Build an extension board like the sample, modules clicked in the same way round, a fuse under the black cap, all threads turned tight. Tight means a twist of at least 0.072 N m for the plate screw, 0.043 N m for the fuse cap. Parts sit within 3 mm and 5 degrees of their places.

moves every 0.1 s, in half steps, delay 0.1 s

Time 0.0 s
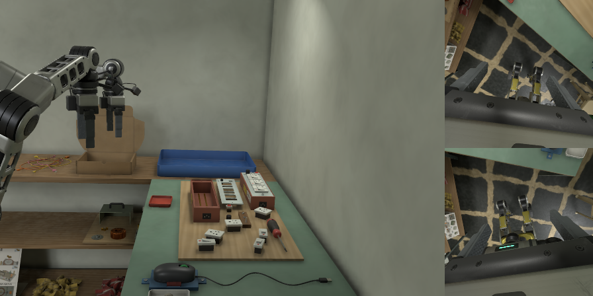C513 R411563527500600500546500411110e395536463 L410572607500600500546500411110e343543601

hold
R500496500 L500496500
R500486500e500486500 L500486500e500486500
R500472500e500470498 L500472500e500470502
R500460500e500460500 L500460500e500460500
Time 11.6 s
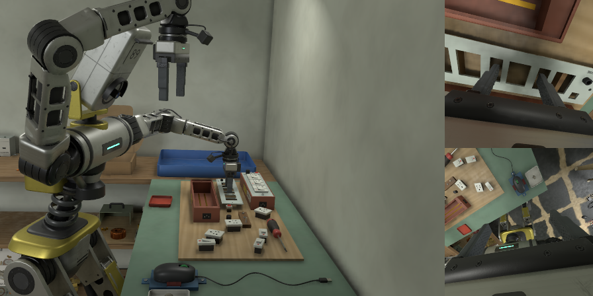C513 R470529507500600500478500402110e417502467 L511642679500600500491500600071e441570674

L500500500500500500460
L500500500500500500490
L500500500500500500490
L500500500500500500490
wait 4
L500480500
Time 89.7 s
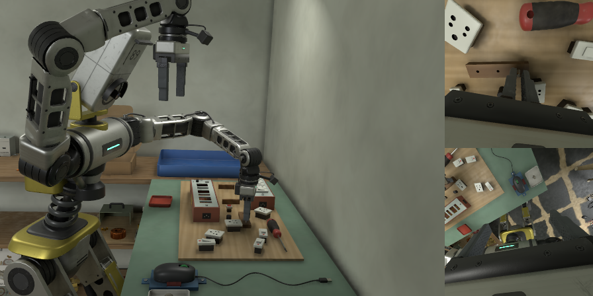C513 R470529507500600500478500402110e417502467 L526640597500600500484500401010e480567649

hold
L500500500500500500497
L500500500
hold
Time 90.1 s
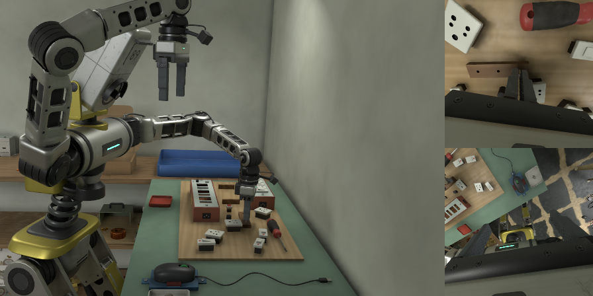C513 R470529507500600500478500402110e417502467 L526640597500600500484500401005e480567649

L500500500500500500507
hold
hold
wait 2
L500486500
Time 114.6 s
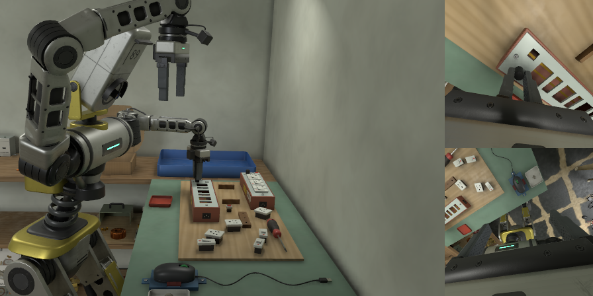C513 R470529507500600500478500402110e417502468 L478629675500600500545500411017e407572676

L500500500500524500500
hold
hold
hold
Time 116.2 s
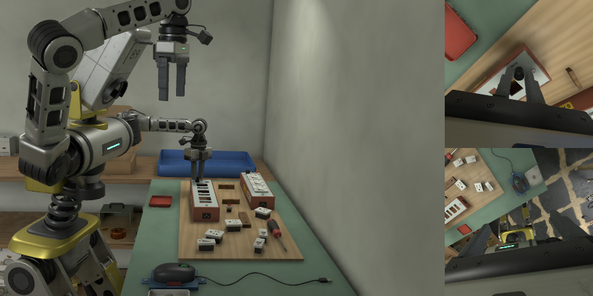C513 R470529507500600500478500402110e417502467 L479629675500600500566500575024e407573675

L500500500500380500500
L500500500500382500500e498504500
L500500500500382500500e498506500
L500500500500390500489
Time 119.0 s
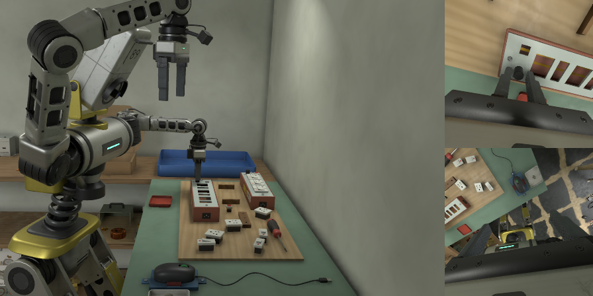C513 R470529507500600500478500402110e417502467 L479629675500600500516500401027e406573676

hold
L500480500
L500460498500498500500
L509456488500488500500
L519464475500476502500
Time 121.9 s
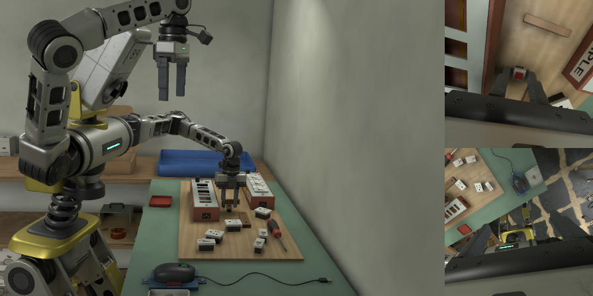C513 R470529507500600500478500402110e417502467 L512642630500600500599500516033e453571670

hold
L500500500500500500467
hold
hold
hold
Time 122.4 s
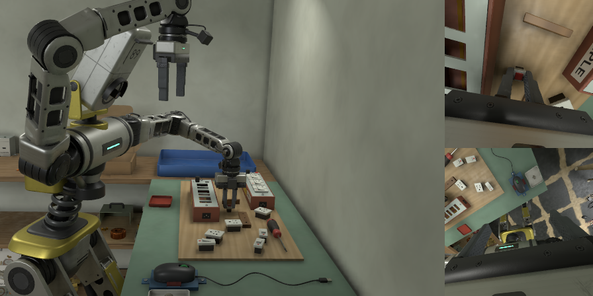C513 R470529507500600500478500402110e417502467 L512642630500600500599500516021e454571670

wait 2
L500480500
L500456500
L500428500
L497410504500496500500
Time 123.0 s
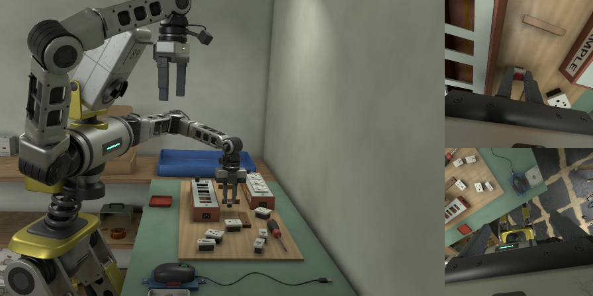C513 R470529507500600500478500402110e417502467 L512636630500600500599500516021e453570670

L490416516500484502500
L483438533500470502500
L475468550500452500500
L468490563500438500500
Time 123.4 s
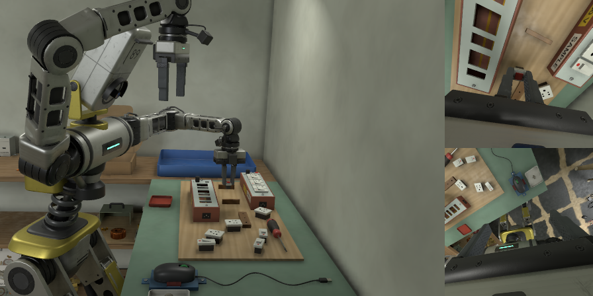C513 R470529507500600500478500402110e417502467 L509620635500600500595500532021e449568672

L462500572500432500500
L462500574502430500500e438508514
Re501504504 L462500574502428500500e441512510
L462500576500428500500e442510504
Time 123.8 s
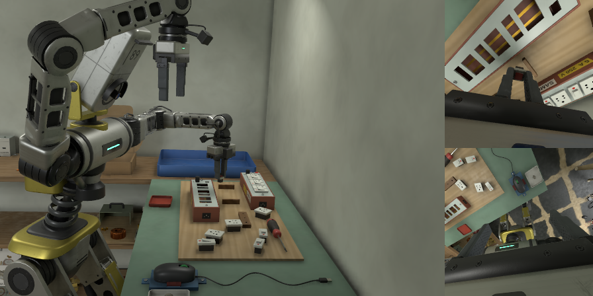C513 R470529507500600500478500402110e417502468 L501619651500600500566500575021e435569676

L462500576500428500500e442506504
L460502573500428502500e449508501
L463502568500432502500
L469502561502442500500
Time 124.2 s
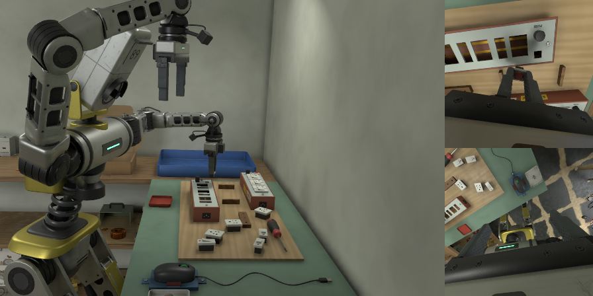C513 R470529507500600500478500402110e416502468 L493619667500600499517501599021e423571677

L478514545502458500500
L486528528500474500500
L493536513
L500532502
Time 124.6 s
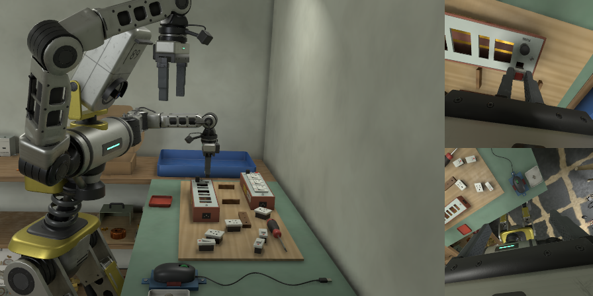C513 R470529507500600500478500402110e416502468 L488623676500600500489500599021e417571677

L500520500502500500500
hold
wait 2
L502502498
L502506498
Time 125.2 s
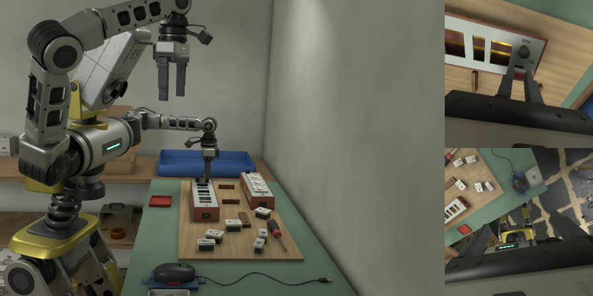C513 R470529507500600500478500402110e416502468 L488627676500600501489499599021e417571677

L502508500
L502506500
L500506500
L500506500
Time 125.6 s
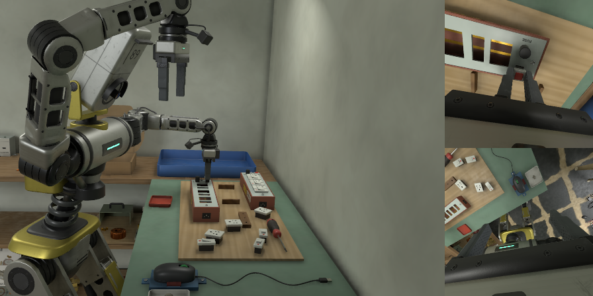C513 R470529507500600500478500402110e416502468 L489628676500600500489499599021e417571677

hold
hold
hold
L502506500
L502512500
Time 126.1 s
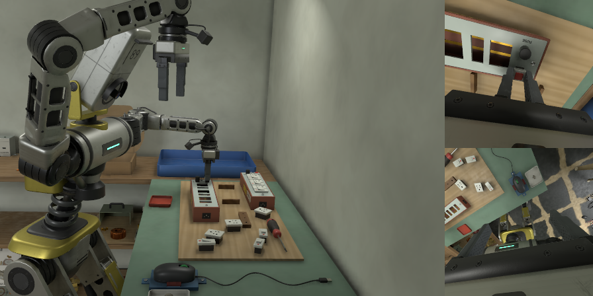C513 R470529507500600500478500402110e416502468 L489629676500600501489499599021e417571677

L500522500e498506500
L502530500e498506500
L502532500e500502500
L502534500498502500500e500500500
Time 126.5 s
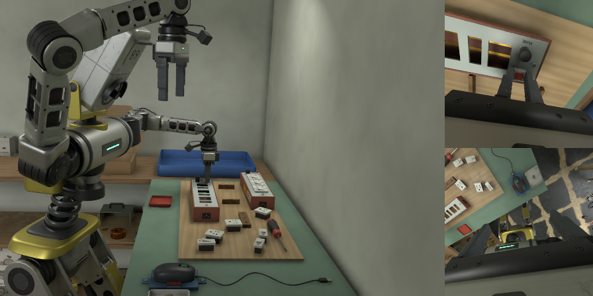C513 R470529506500600500478500402110e417502468 L489632676500600501489499599021e417571677

L502536500e500502500
L502538500
hold
L502536500
L502526500
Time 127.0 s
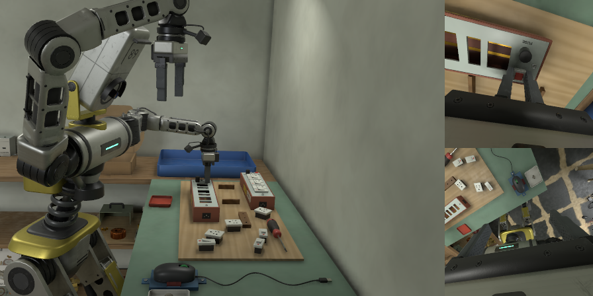C513 R469529506500600500478500402110e416502467 L489632676501600501489499599021e417571677

L502514500
L502504500
L502496500
L502494498
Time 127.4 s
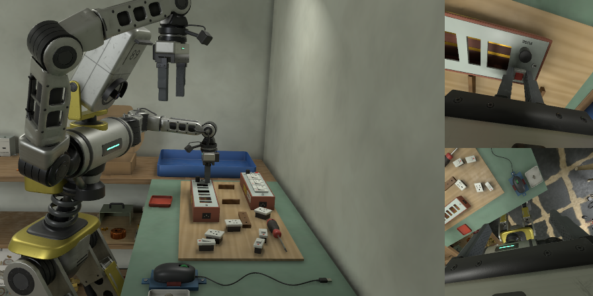C513 R470529507500600500478500402110e416502468 L489632676500600500489500599021e417572677

L500494498
hold
hold
L500502500
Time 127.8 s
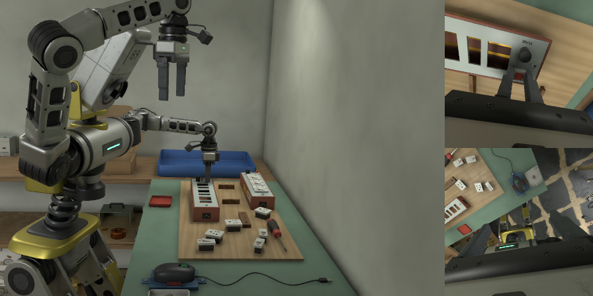C513 R470529507500600500478500402110e417502468 L489631676500600500490500599021e417571677

L500506500500500500510
L500504500500500500508
hold
hold
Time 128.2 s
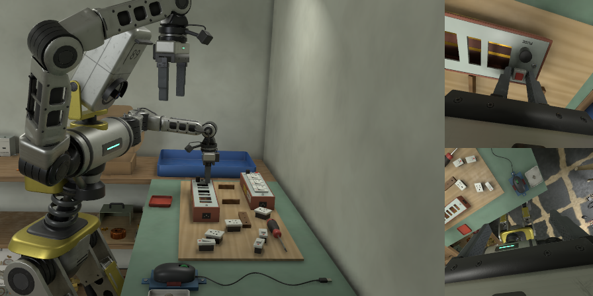C513 R470529507500600500478500402110e416502468 L489632676500600500490500599029e417571677

L500502500
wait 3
L500480500
L500460498500498500500
L506450493500496500500
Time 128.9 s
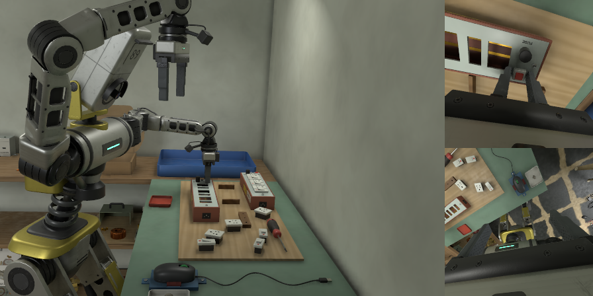C513 R470529507500600500478500402110e416502468 L489630676500600500490500599029e417571677

L516452483500492500506
L536472463500484500500
L555492444500476502508
L570504429500470502500
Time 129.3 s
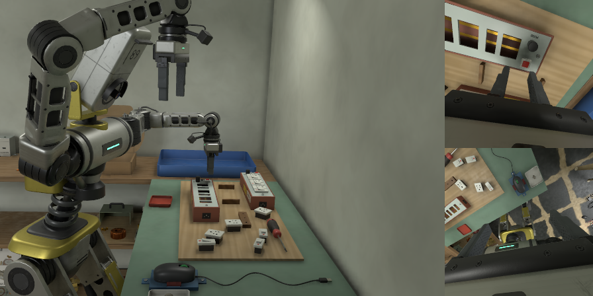C513 R470529507500600500478500402110e416502468 L493621672501600500482500598035e421570677

L578506420500466500507
L581504417500464500500
L581504415500464500506
L581506415500464498500
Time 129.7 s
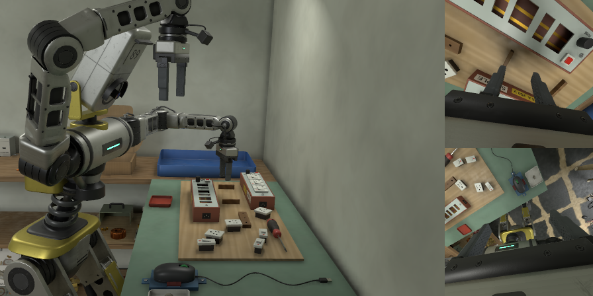C513 R470529507500600500478500402110e416502468 L509622655499600500459500591048e440569675

Re500500498 L581504417500464498507e594488460
L583504417500462500500
L582502419500464498505
L573508423500468498500
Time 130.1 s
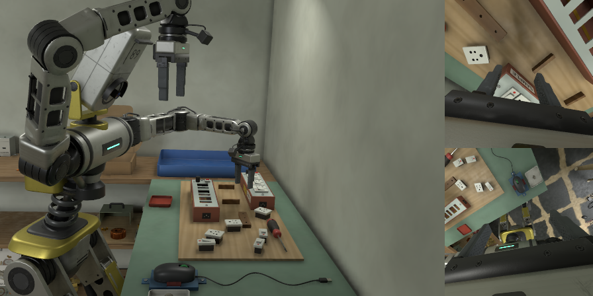C513 R470529507500600500478500402110e417502467 L527623636499600500436499576061e462567665

L565510432498470498500
L547530451498478500500
L529550469500486500500
L515554487
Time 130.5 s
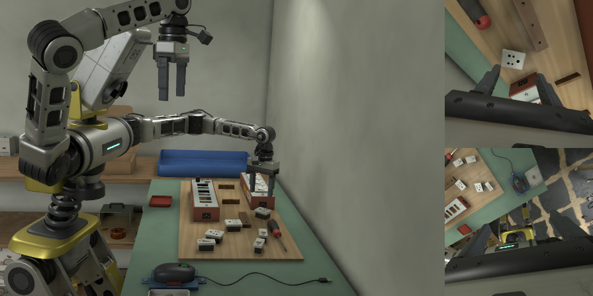C513 R470529507500600500478500402110e417502467 L541626621500600500421500561066e476568653

L505542497
L500524502
hold
hold
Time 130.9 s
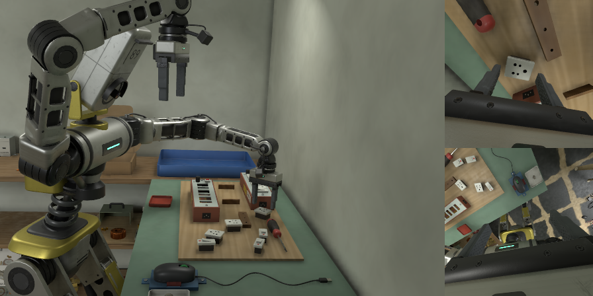C513 R470529507500600500478500402110e417502467 L542635619500600500419500559066e479571651

hold
hold
L500510500
L500520500
L500526500
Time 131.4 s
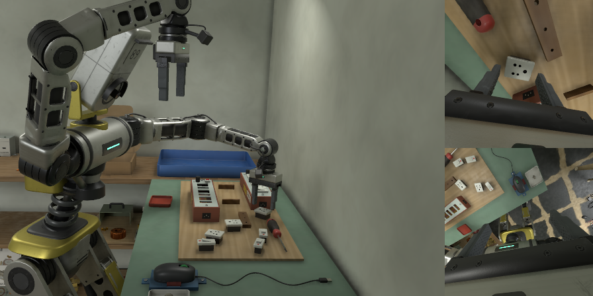C513 R470529507500600500478500402110e417502467 L542636619500600500419500559066e478571651

L500524500
L500514500
hold
hold
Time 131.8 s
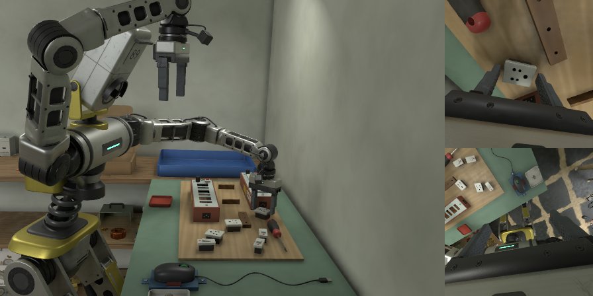C513 R470529507500600500478500402110e417502467 L542641619500600500419500559066e479573650

L500500498500500500460
L500500498500500500460
L500500500500500500460
L500500500500500500490
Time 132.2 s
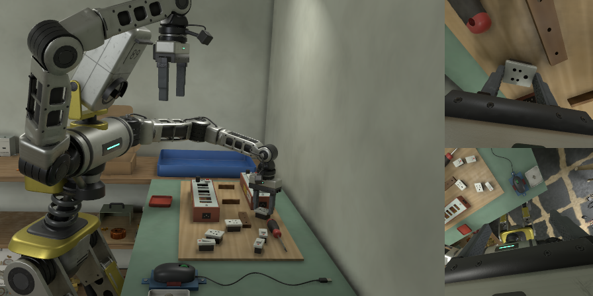C513 R470529507500600500478500402110e417502467 L543641619500600500419500559053e479573650

L500500500500500500490
L500500500500500500490
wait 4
L500480500
L500454500
L498426502e496468507
L493414505500506500500e490464510
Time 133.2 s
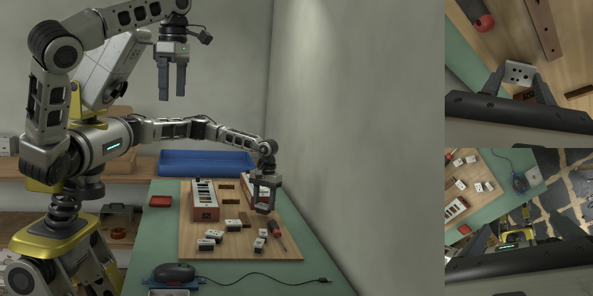C513 R470529507500600500478500402110e417502467 L542634619500600500419500559053e478571651

L480426516500522500500
L466452528500542502500
L451476539500558502500
L442494545500570500500
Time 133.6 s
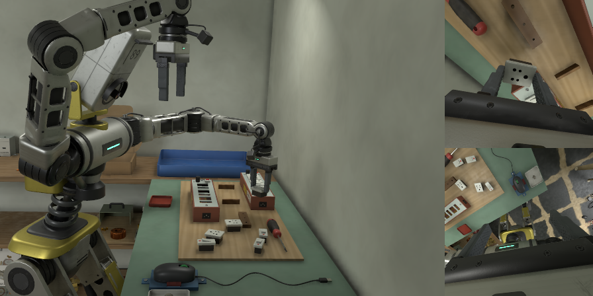C513 R470529507500600500478500402110e417502467 L537620624500600500434500575053e474566655

L436500550500576500500
L434502550500576500500
L434502550500576500500
L436500550500578502500
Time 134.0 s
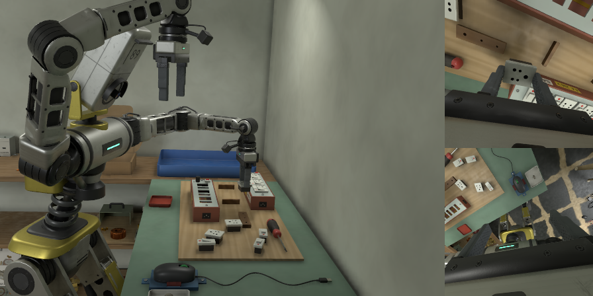C513 R470529507500600500478500402110e417502467 L523620635501600500485500599053e461567666

L436500550500578502500
L434500550500578500500
L434500552500578500500
L434500552500578502500
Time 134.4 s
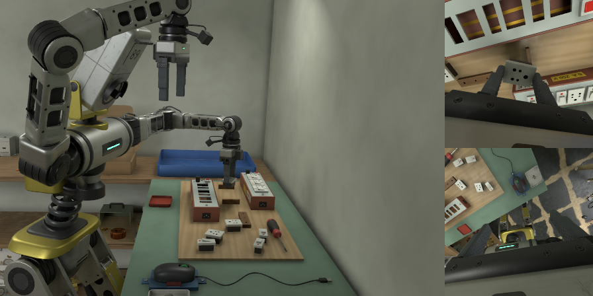C513 R470529507500600500478500402110e417502467 L509620646501600500542500591053e445568674

L436500550500578502500
Re498500500 L436500550500578500500e425514509
L434500550500578500500e423518504
L437500546500576500500e431512500
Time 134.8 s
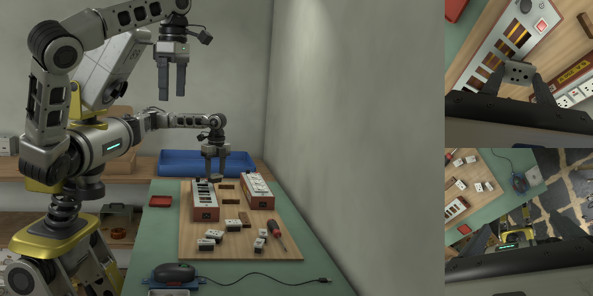C513 R470529507500600500478500402110e417502467 L495620657500600500585500552053e428570677

L449506538500562500500e446508497
L463512529500544500500
L480522516502526500500
L492530507
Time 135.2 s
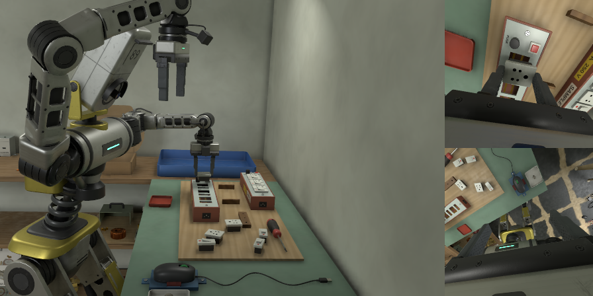C513 R470529507500600500478500402110e417502468 L485622665501600500599500513053e414573677

L500522502
L502508500
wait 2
L500502498
L500506498500502500500
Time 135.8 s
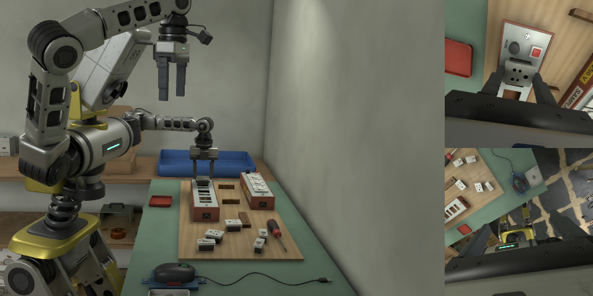C513 R470529507500600500478500402110e417502468 L485626665500600500599500511053e413572677

L500506500
L500506500
L500506500
L500506500
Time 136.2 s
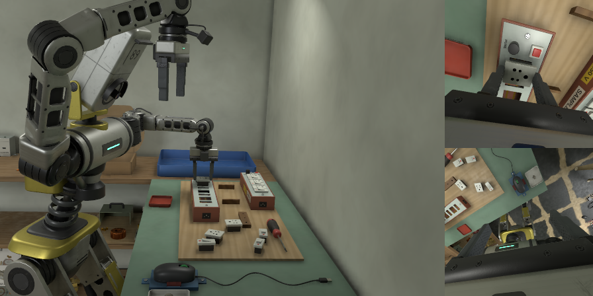C513 R470529507500600500478500402110e417502468 L485627665500600501599500510053e413572677

hold
hold
hold
L500510500
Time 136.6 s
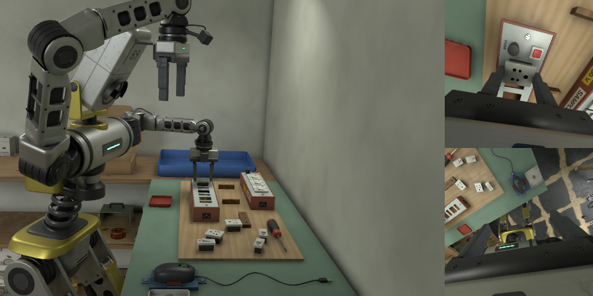C513 R470529507500600500478500402110e417502468 L485628665500600501599500510053e413572677

L500522500
L500528498
L500528498
L500526498
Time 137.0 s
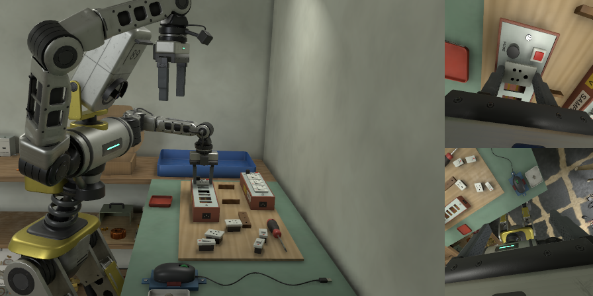C513 R470529507500600500478500402110e417502468 L485632665500600501599500510053e414572677

L498536500498500502500
L498538498
Le498508500
L500540498
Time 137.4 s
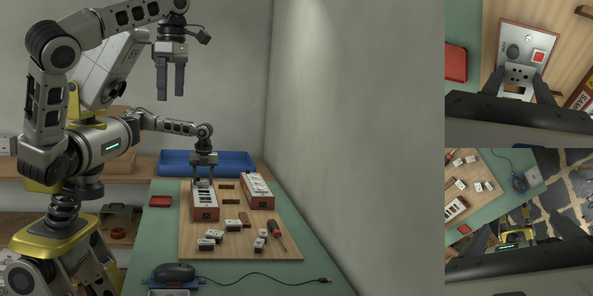C513 R469529506500600500478500402110e416502467 L485632665501600501599499510053e414571677

L500538498
L498526498
L498514498
L500504498
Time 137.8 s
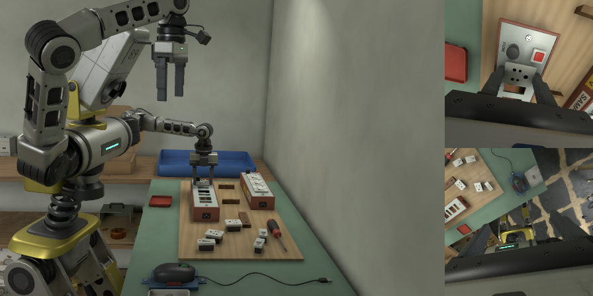C513 R470529506500600500478500402110e416502467 L485632665501600501599499510053e414572677

L500496498
L500494498
hold
hold
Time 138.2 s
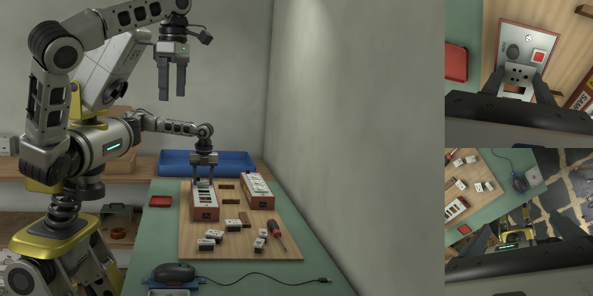C513 R470529507500600500478500402110e417502468 L485632665500600501599500510053e414572677

hold
L500500500
L500504500498500500511
hold
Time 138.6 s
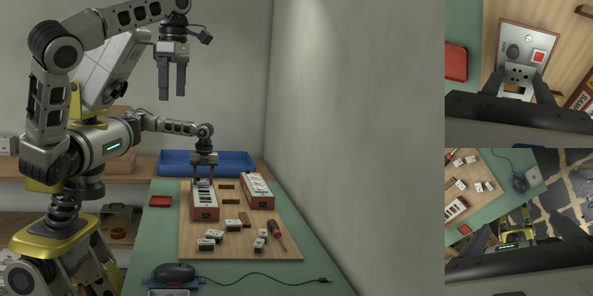C513 R470529507500600500478500402110e417502468 L485632665500600501599500510053e414572677

hold
L500502500
hold
hold
L500480500
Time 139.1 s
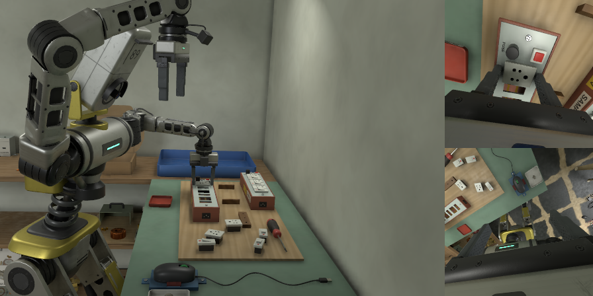C513 R470529507500600500478500402110e417502468 L485632665500600500599500510064e414572677

L500460498
L501450486
L502452472e506506501
L506472444e520504502
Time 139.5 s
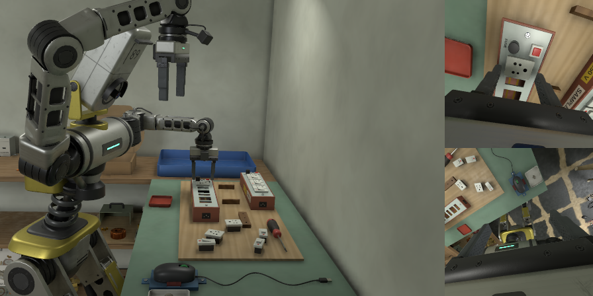C513 R470529507500600500478500402110e417502468 L485625664500600500599500510064e414572677

L508492414e534498503
L511502390e548494504
L511504378e569492500
L512504374
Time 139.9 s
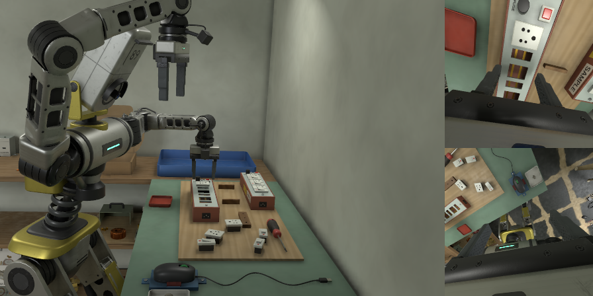C513 R470529507500600500478500402110e417502468 L486621647500600500599500510064e421572677

L512504374498500500503
L511504371
L513504372
L512504374500500500500
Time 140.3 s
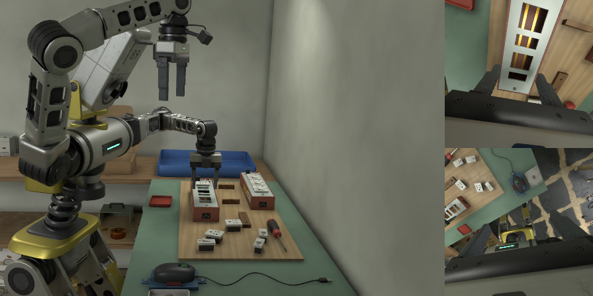C513 R470529507500600500478500402110e417502468 L488622619500600500599500510067e442569674

L512504374e624482434
L513502372e622482417
L513502372e612486405
L513504372e600492394
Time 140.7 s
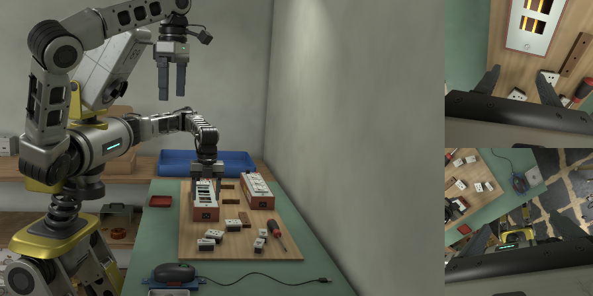C513 R470529507500600500478500402110e416502468 L491623591500600501600500510067e470565659

L512504374e585492389
L511502378
L511504388
L509520410498502500500
